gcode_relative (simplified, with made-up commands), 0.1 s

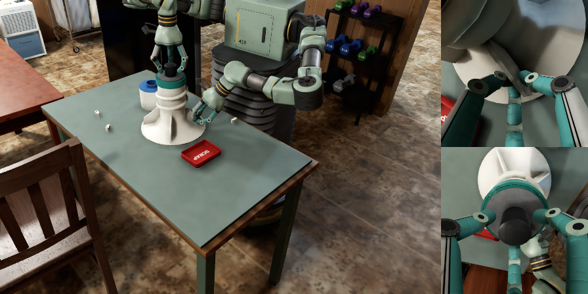R 480 -112 1014, 0 0 -100, -94 35 0, 56, tips 0 -36 146, 31 18 147, -31 18 147. L 433 -34 803, 33 -47 -82, -82 -57 0, 0, tips 0 14 145, 5 -2 145, -4 -2 145. Base. Camera 1353 663 1550, -67 -43 -61, -56 83 3

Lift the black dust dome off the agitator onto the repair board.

T1 G91 G1 X0.1 Y0.3 Z-0.4 A0.0 B0.0 C0.0 S56.2
T2 G91 G1 X0.0 Y0.0 Z0.0 A0.0 B0.0 C0.0 S48.7
